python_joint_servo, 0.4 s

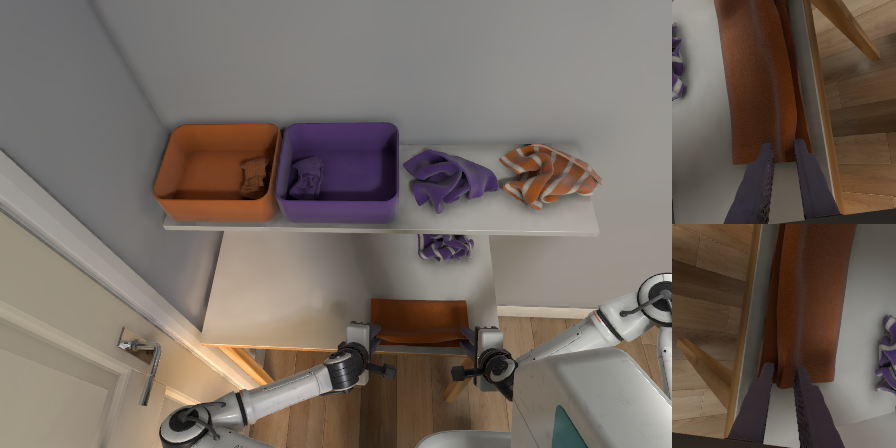R joints 97 8 -129 122 -143 68 44, 409 -3 789, 55 15 -82, 83 -1 56, 23. L joints 45 74 -80 135 -152 50 -17, 409 221 788, 54 -24 -80, -83 1 -56, 23. Torso joints 328. Base. Camera 61 202 1923, 51 11 -86, 6 -99 -8
right.servo_j([1.700, 0.131, -2.248, 2.133, -2.496, 1.178, 0.761])
right.gripper.move(0.023)
left.servo_j([0.788, 1.294, -1.395, 2.349, -2.658, 0.869, -0.291])
left.gripper.move(0.023)
torso.move(0.328)
base.move(0.000, 0.000, 0.000)

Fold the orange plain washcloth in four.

right.servo_j([1.753, 0.195, -2.234, 2.167, -2.418, 1.118, 0.701])
left.servo_j([0.852, 1.336, -1.376, 2.349, -2.474, 0.885, -0.390])
left.gripper.move(0.026)
